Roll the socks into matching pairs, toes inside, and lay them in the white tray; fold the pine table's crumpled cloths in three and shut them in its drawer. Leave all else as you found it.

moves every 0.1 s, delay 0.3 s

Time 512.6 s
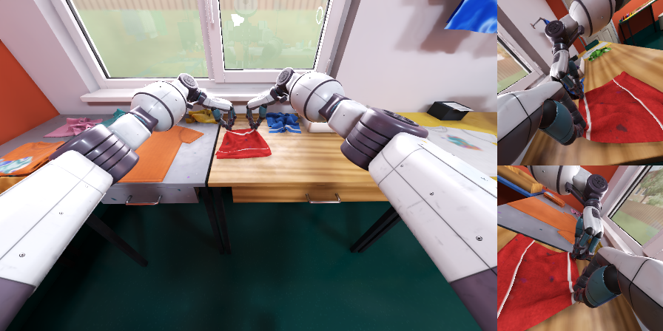C542 R505598439488599504406487531000t521548654i530563655m506561655e574551326 L476599437522597505405523479000t515450651i527440654m505439653e411558325 E500542

R500491491500500503500e517498495 L499491494
R501494495e510497497 L500495496
R500497498500500501500 L500498498
hold
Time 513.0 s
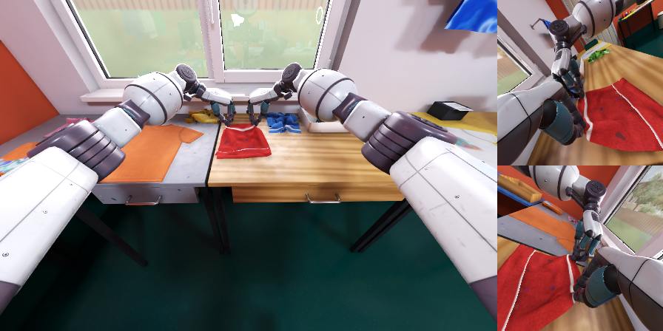C542 R505592435482598506407481531000t521548654i530563655m506561655e584551323 L476592434520598505404520479000t515450651i527440654m505439653e406556323 E500542

hold
hold
hold
hold
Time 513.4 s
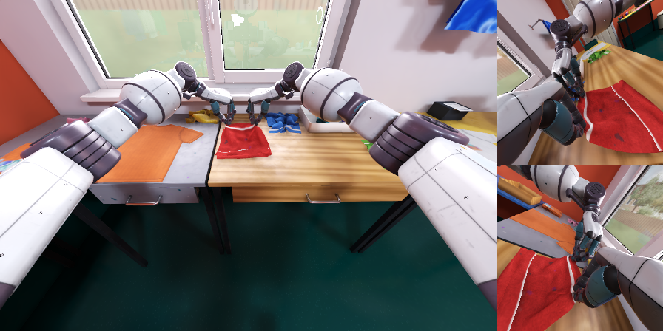C542 R505591434481598506407480531000t521548654i530563655m506561655e585551323 L476591433520598505404520479000t515450651i527440654m505439653e405556323 E500542

L500499500
hold
hold
hold
hold
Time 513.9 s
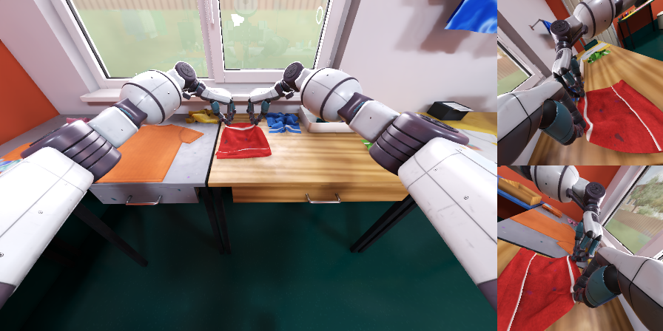C542 R505591434481598506407480531000t521548654i530563655m506561655e585551323 L476591433520598505404520479000t515450651i527440654m505439653e405556323 E500542

R502494498 L502494498
R504488496 L503488496
R507480493 L505479493
R508475490500500501500 L507474491
R509470489 L508469491
R509467489e518484494 L507467491
